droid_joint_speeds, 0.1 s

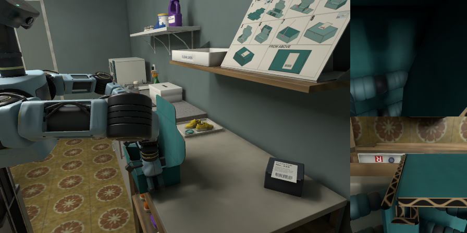R joints 94 29 -122 105 -95 61 165, 415 -108 881, 0 -3 -100, -2 100 -3, 7, tips 19 -12 108, 19 11 107, -19 11 107, -19 -11 108. L joints 85 33 -112 99 -99 67 158, 440 117 873, 0 0 -100, 0 100 0, 0, tips 19 6 107, 19 -7 107, -19 -7 107, -19 6 107. Torso joints 763. Base. Camera 257 -784 1403, 33 88 -33, 93 -37 -4

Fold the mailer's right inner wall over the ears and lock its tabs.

[0.06, 0.11, 0.04, 0.10, 0.05, -0.01, -0.05, 0.96, 0.000, 0.000, 0.000, 0.000, 0.000, 0.000, 0.000, 0.000, 0.000, 0.000, 0.000, 0.000, 0.04, 0.07, 0.01, 0.07, 0.01, 0.03, -0.01, 1.00, -0.001, 0.035, 0.022, 0.000, -0.059, 0.078, 0.000, -0.064, 0.074, 0.000, 0.051, 0.032, 0.000, 0.000, 0.000, 0.00]
